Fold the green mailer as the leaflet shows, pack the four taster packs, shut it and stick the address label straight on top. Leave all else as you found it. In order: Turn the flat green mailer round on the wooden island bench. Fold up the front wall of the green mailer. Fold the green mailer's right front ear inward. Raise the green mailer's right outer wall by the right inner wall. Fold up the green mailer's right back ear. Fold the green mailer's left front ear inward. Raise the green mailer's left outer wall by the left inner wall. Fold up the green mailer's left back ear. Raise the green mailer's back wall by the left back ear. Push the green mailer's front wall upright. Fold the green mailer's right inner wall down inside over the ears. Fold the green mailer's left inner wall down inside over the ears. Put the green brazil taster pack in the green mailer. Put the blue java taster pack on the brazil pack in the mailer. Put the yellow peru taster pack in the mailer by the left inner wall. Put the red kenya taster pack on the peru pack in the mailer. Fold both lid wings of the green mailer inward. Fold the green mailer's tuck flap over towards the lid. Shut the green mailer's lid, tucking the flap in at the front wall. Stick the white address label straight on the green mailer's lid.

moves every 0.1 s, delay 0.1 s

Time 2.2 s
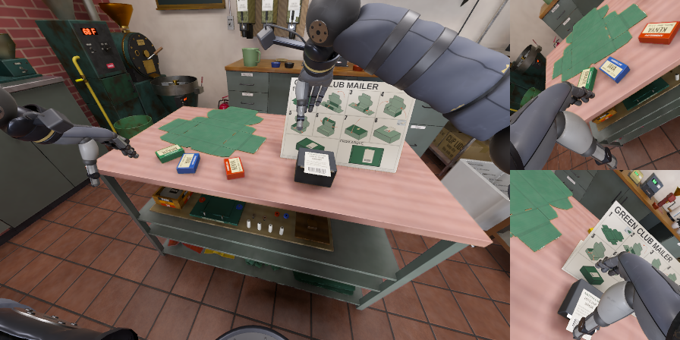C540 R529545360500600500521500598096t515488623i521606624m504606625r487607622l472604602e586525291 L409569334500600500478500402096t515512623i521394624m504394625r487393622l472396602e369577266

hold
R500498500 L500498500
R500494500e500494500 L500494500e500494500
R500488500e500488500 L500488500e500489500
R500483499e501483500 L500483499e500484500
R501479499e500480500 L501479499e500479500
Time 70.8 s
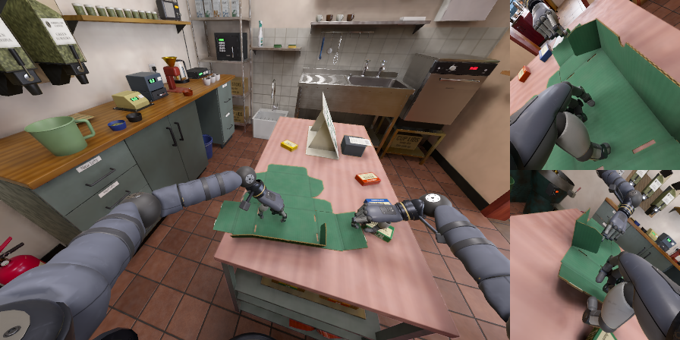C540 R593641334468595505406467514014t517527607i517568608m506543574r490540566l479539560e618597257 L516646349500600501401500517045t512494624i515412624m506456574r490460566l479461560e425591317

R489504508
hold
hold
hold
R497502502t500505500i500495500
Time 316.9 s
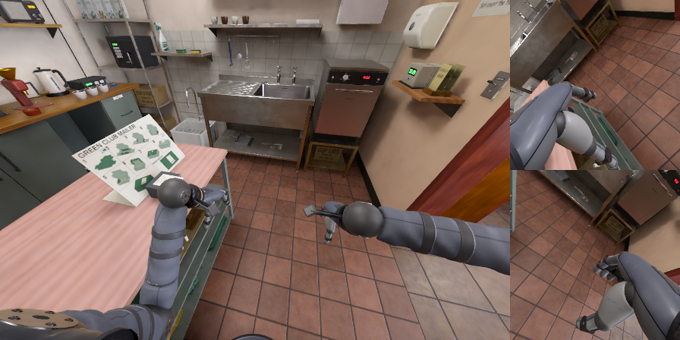C540 R557625327499600500521500598080t515499624i521595625m504594625r488595622l472594607e624563266 L466625340500600500454500411096t515512623i524398625m506394625r490459566l479461559e438633268

R500519500e500520500 L500518500e500520502
R500514500e500517500 L500514500e500519506
R500507500 L500507500e500512505
hold
hold
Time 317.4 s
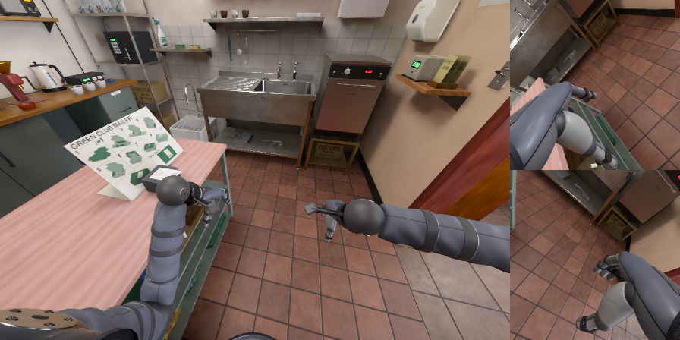C540 R557623327499600500521500598080t515499624i521595625m504594625r488595622l472594607e624563266 L466623340500600500454500411096t515512623i524398625m506394625r490459566l479461559e438634270

hold
hold
L500501500
Li499496499m500503500
Li497496499m499523497
Li494497499m499550480
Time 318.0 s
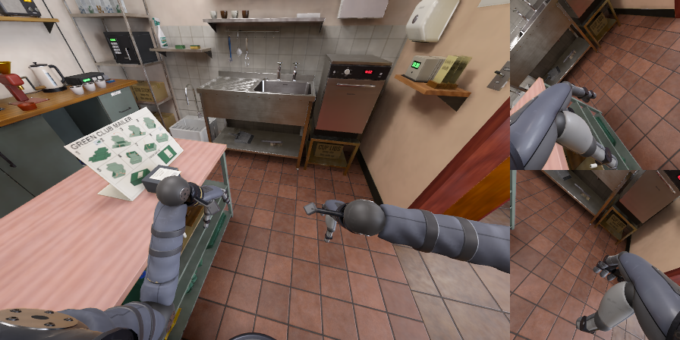C540 R557624327499600500521500598080t515499624i521595625m504594625r488595622l472594607e624563266 L466623340500600500454500411096t515512623i523396625m506397625r490459566l479461559e438634270

Li493500499m500554457
Lm501532458
Lm501511475
hold
Lm501501495
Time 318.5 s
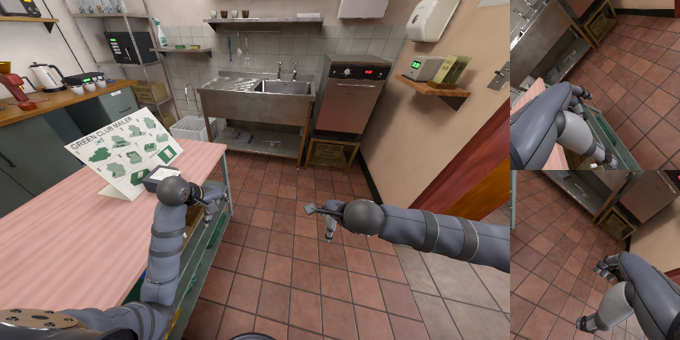C540 R557624327499600500521500598080t515499624i521595625m504594625r488595622l472594607e624563266 L466623340500600500454500411072t515512623i516395624m506456579r490459566l479461559e438634270

hold
Rt500507500i500495500m500495500r500495500l500488502 L499500501501499500500t500495501i500512502
L494500505503495501500t500488502i500519502m500500499
Rt500506500i500495500m500495500r500495500l500490501 L492501506504494502500t500487501
Rt500506500i500495500m500495500r500495500l500493500 Lt500488500i500512500
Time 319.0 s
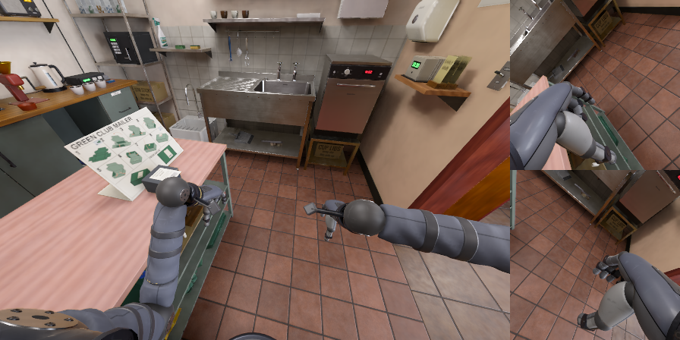C540 R557624327499600500521500598070t515505624i521590625m504590625r488590622l472583609e624563266 L464624341499600502458502409056t515504625i516410626m507456574r490459566l479461559e438634269

Rt500506500i500495500m500495500r500495500l500493500 L499500501t499490500i499512500
Rt500505500i500495500m500495500r500495500l500494500 Lt499488500i499512500
Rt500505500i500495500m500495500r500495500l500494500 Lt500489500i500510500
Rt500505500i500495500m500495500r500495500l500494500 Lt500490500
Rt500504500i500495500m500495500r500495500l500494500 Lt500491500
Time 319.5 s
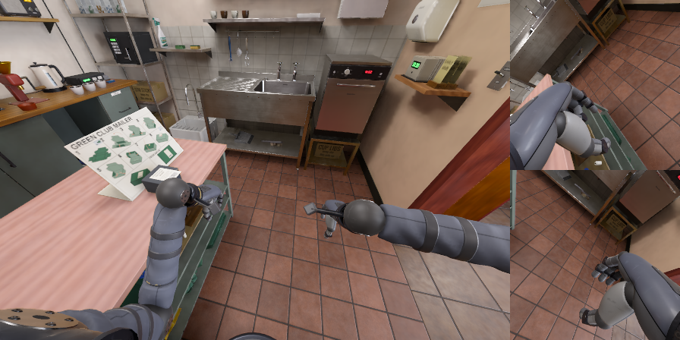C540 R557624327499600500521500598054t515513624i521582625m504582625r488583622l472573609e624563266 L464624342498600504459502409029t515486625i515427626m506456574r490459566l479461559e438634268

Rt500504500i500495500m500495500r500495500l500495500 L501500500501501500500t501495499i501509498r500500499
Rt500504500i500495500m500495500r500495500l500495500 L503501502501502499500t501499500i500501500r500501500
Rt500504500i500495500m500495500r500495500l500495500 L506501504502505499500t500495499i500504499
Rt500504500i500495500m500495500r500495500l501495500 L509502507503508498500t501483496i502513496m500500498r500500498l500499498
Rt500504500i500495500m500495500r500495500l501495500 L513503509505510498500t500499500i500497500m499500500r500499500l500500501
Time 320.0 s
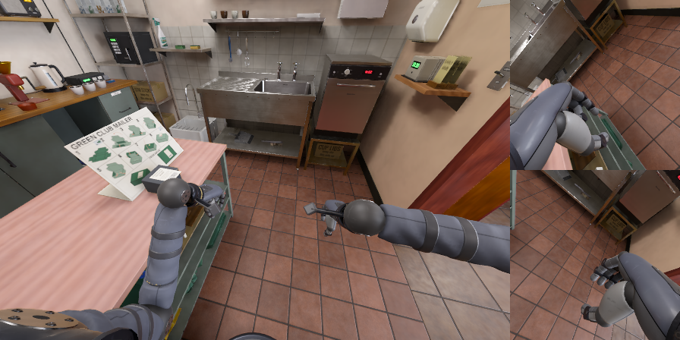C540 R557624327499600500521500598040t515519624i521574625m504574625r488575622l472564609e624563266 L465624343499600506454505411017t515477624i516433624m507456574r490460566l479461559e438634268

Rt500504500i500495500m500495500r500495500l500496500 L517503511506512497500i499492502m500500501l500500501
Rt500504500i500495500m500495500r500495500l500496500 L521503512507514495500t499508502r500500501
Rt500504500i500495500m500495500r500495500l500496500 L523502514509515493500
Rt500504500i500495500m500495500r500495500l500496500 L525502515511516492500
Rt500504500i500495500m500495500r500495500l500496500 L527501516512516491500
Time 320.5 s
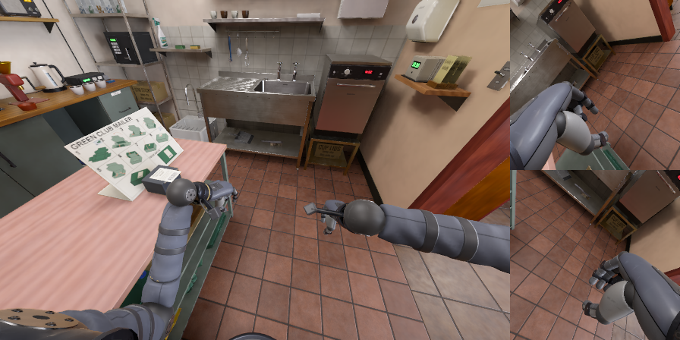C540 R557624327499600500521500598026t515525624i521566625m504566625r488567622l472557609e624563266 L476625350511598518435521427020t515478624i515429626m507456574r490460566l478461560e438634268

Rt500504500i500495500m500495500r500495500l500496500 L529500517514515490500
Rt500504500i500495500m500495500r500495500 L529498518516513488500
Rt500505500i500495500m500495500r500495500 L527496519517511486500e502501498
Rt500505500i500495500m500495500r500495500 L523495521517508484500e500501498
Rt500505500i500494500m500495500r500495500 L518495524517503483500e501501498
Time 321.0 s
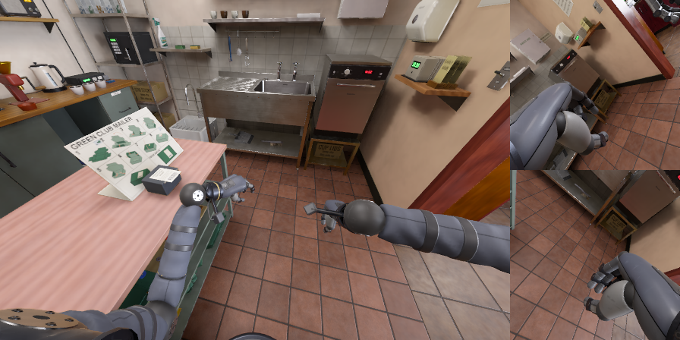C540 R557624327499600500521500598012t515531624i521558626m504558625r488559622l472553609e624563266 L492624361537585538428552455021t515478624i515429626m507456574r490460566l478461560e440635268

Rt500505500i500494500m500495500r500495500 L512496527517498483500e503501497
Rt500505500i500495500m500495500r500495500 L504499531516493483500e503501498
Rt500505500 L495504534513487484500e503501498
Rt500505500 L485511536510481486500e503501497
Rt500505500 L475521536506476489500e503500497
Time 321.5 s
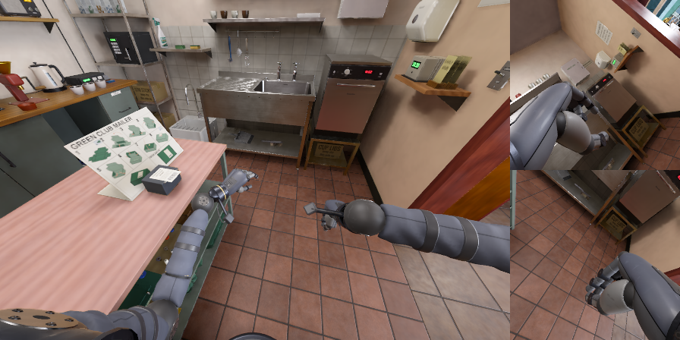C540 R557623327499600500521500598000t515539624i521551626m504551625r488552622l472553609e624563266 L496623379552557564452581467021t515478624i515429626m507456574r490460566l478461560e441635267

Rt500504498i500496498m500498499 L466532536501472493500e503500498
Rt501515494i499490496m501496498 L461536535497470496500e504500503
Rt503523490i499486494m501494497 L460529535495469498500e505498509
Rt502513495i499492497m500497499 L460517534495469499500e506495516
Rt501502499i499497499m499500500 L460507531497470499500e506493519
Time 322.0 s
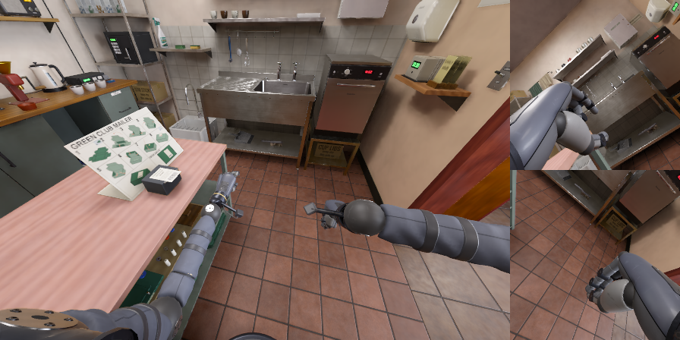C540 R557623327499600500521500598000t515544623i522551626m505549625r488551622l472553609e624563266 L475638398517554582483584448021t515478624i515429626m507456574r490460566l478461560e443634269

Rt500499500i499498499 L460505526497470499500e507492521
L459499520499470499500e507492521
Rm501500500 L460498514500471500500e507491520
L462496508500472500500e506491519
L463494503501472501500e506490519
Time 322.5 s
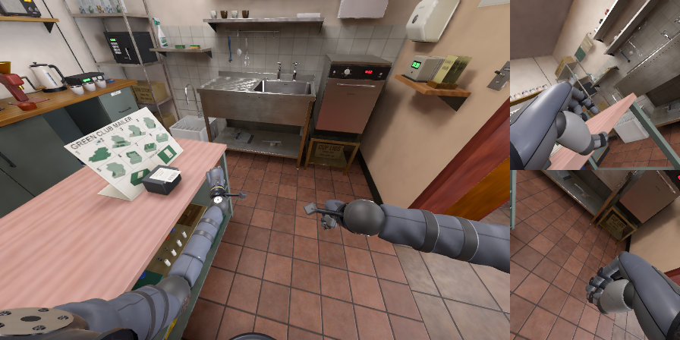C540 R557623327499600500521500598000t515541624i521551626m504549625r488551622l472553609e624563266 L451640409474557578515582444021t515478624i515429626m507456574r490460566l478461560e446630279

L465493498501473501500e506490518
Rt500502499 L469492494501474501500e506490517
L472491490502475502500e506490516
L475490487502477502500e505490515
L478489486502478502500e504490514
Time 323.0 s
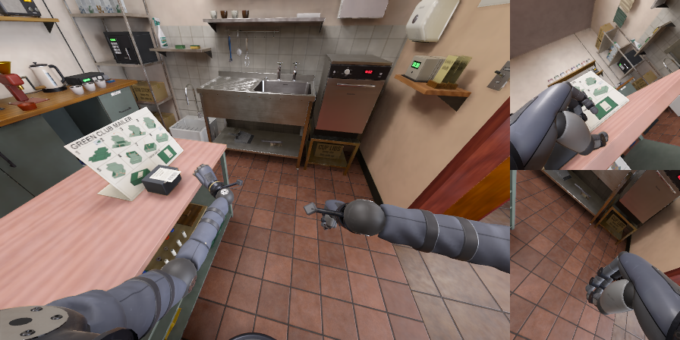C540 R557623327499600500521500598000t515541623i521551626m505550625r488551622l472553609e624563266 L432637405439555558537583459021t515478624i515429626m507456574r490460566l478461560e449625288

L481490485502480502500e504491513
Ri500497499 L485490484503481502500e504491512
Rt501503500i499497499 L488490484503483502500e504491511
L490491485502485502500e503492510
L492492487502487502500e503493509
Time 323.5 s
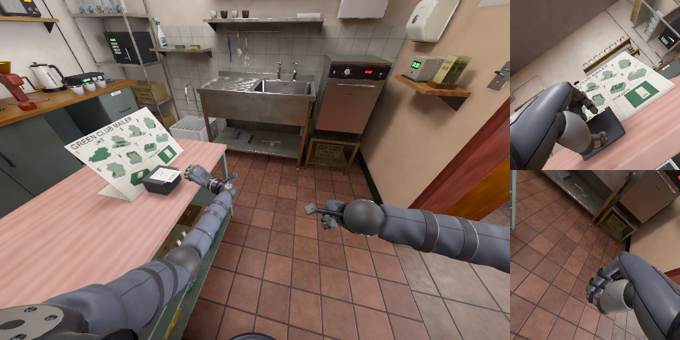C540 R557624327499600500521500598000t515541624i521551626m505550625r488551622l472553609e624563266 L423631396421550536545586477021t515478624i515429626m507456574r490460566l478461560e450621295

L493494488502488502500e503494507
L496494490501490502500e502495506
L497495492501493501500e501496504
Ri500497499 L498496494501495501500
L499498496
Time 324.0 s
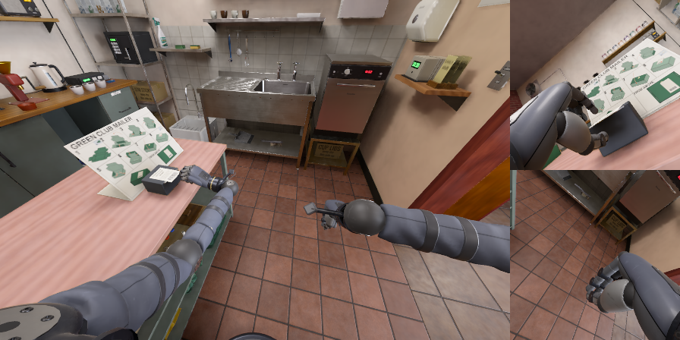C540 R557623327499600500521500598000t515542624i521552626m504550625r488551622l472553609e624563266 L420628390415547522546588488021t515478624i515429626m507456574r490460566l478461560e451618298

Rt500502499 L500499498500499500500
hold
hold
hold
L492501502t500494500i500505500
L483501504
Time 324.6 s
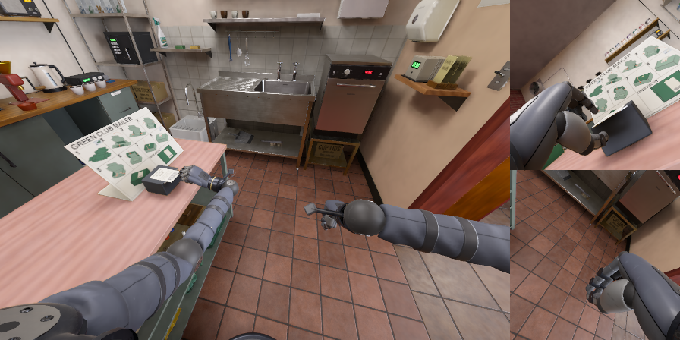C540 R557624327499600500521500598000t515541624i521551626m504550625r488551622l472553609e624563266 L420628389414547521546588489021t515478624i515429626m507456574r490460566l478461560e452618298

Rt501503499i500496499 L479502505500499500500t500494500i500506500
L479502505t500495500i500506500
L480502504t500496500i500506500
L482501504t500496500i500506500
Rt500503499i499498499 L489501502t500496500i501506500
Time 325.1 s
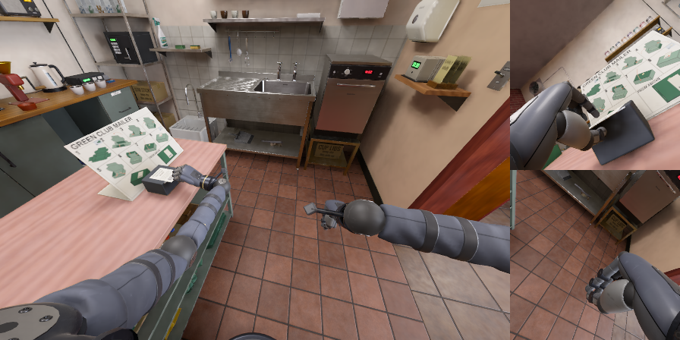C540 R557624327499600500521500598000t515541624i522551626m504550625r488551622l472553609e624563266 L410629391414547520546588489008t515470624i515438626m507456574r490460566l478461560e447616300

Lt500495500i501506500
Lt500495500i501506500
Ri500497499 Lt500495500i501506500
L500500500t500495500i500502499
Lt500495500i500501499
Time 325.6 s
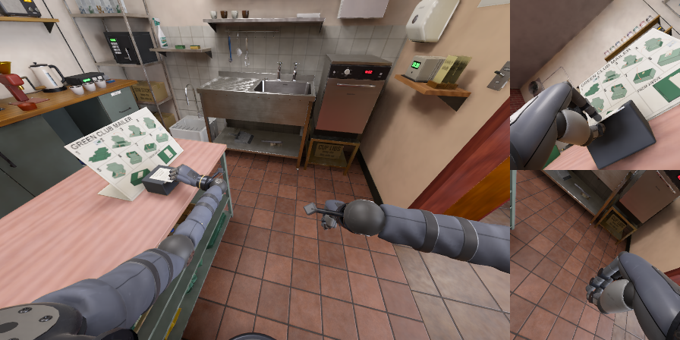C540 R557624327499600500521500598000t515541624i521551626m504550625r488551622l472553609e624563266 L407629392414547520546588489000t515463625i516445627m507456574r490460566l478461560e446616301

Lt500492498i501511497
Lt503477490i505526489m500500497r500500498l501500498
Lt505465480i508538477r500500497
L500501500t506464478i510542472m500500497l501500497
L500497500t505465479m500500497r500500497
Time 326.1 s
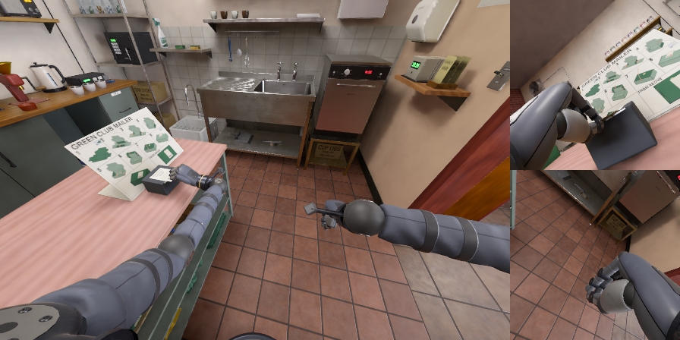C540 R557624327499600500521500598000t515541624i521551626m504550625r488551622l472553609e624563267 L407628392414546520545589490000t516458624i516448626m507456572r490460564l479461558e445616301

L501491500i509540474m500500497r500500497l501500497
L501486500i509540473m500500497r500500497
L502482500m500500497r500500497l500500498
L501476499m500500497r500500497l500500498
L500471499
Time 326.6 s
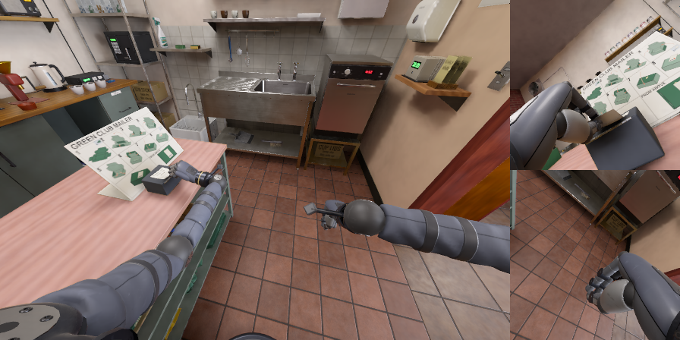C540 R557624327499600500521500598000t515541624i521551626m504550625r488551622l472553609e624563266 L407623392414547520546588489000t515457623i517449626m507456567r491460560l479461554e445617300

L499468500m500500497r499499498l500499498
L499468500
L500469500
L500474500i509541473m500499499r500499499l500499499e494496504
L500485500
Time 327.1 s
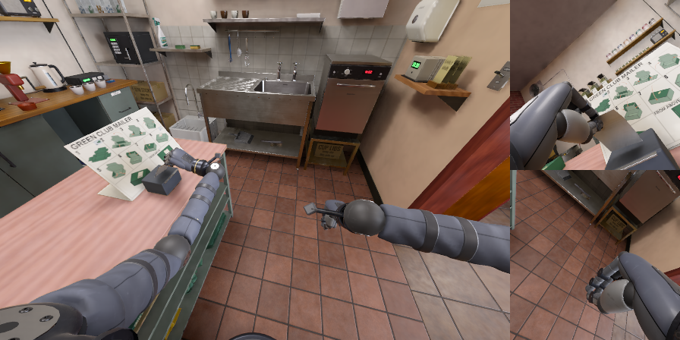C540 R557624327499600500521500598000t515541624i521551626m504550625r488551622l472553609e624563266 L407606392414547520546588489000t515457623i517449626m507456564r490459557l479460552e443616301

L500495500
Lt505467480r500499499l500499500
hold
L502500500500501500500
L511499499500507500500
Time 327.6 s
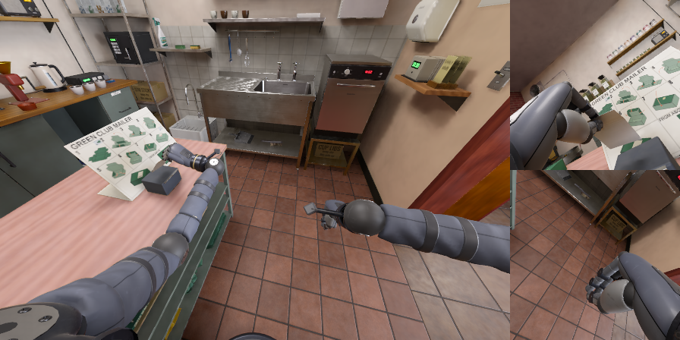C540 R557623327499600500521500598000t515541624i521551626m504550625r488551622l472553609e624563266 L407602392414547520546588489000t515457623i517448626m507455563r490458556l478458551e442615301

L522499499500513500500
L529499498500517500500
L531498499501519500500
L531499499500520500500
L530499499500519500500
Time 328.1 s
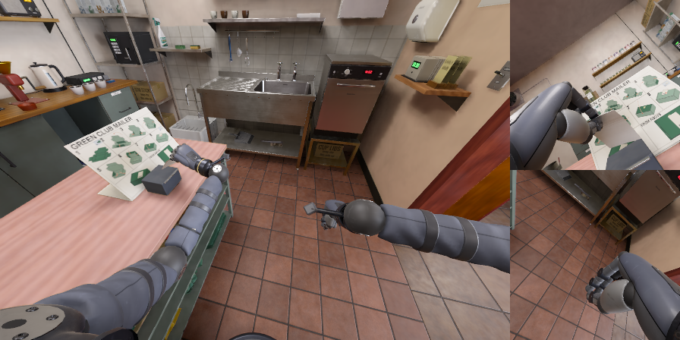C540 R557623327499600500521500598000t515541624i521551626m504550625r488551622l472553609e624563266 L419602393421547540542588479000t515457623i517449626m507455563r490458556l478458551e441622294

L530499499500519501500
L530498499500519501500
L531498499500519500500
L530498500500519500500e488505489
L530499500500520500500e486503491
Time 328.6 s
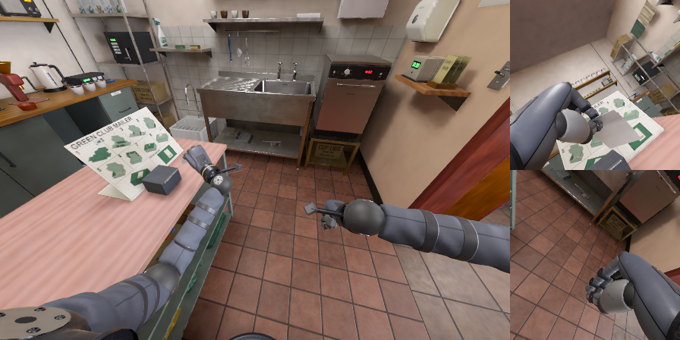C540 R557623327499600500521500598000t515541624i521551626m504550625r488551622l472553609e624563266 L436601393440547565531588465000t515457623i517449626m507455563r490458556l478458551e437627285

L530499500500520500500e486502492
L530498500501519499500t506468481i509541472r500499500e487501494
L529498500500519500500
L530499500500520500500
L529499501500519500500
